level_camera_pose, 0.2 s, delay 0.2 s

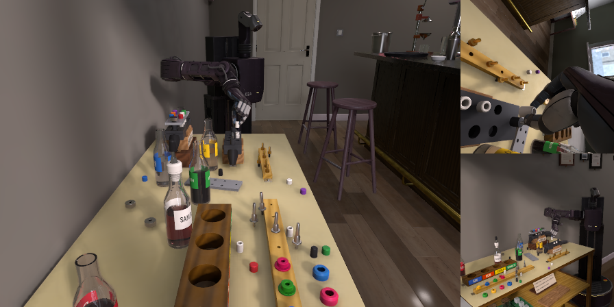R 23 291 1100, -25 88 -41, 85 0 -53, 3, tips 13 28 104, 13 49 105, 6 38 53, -9 35 47, -18 35 43. Base. Camera 1245, 0 35 94, 100 1 0
R506573525475588459585500447003t500500500i500500500m500500500r500500500l500500500 B500500500

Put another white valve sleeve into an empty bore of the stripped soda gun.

R506583525475588459585500448000t503514496i502488495
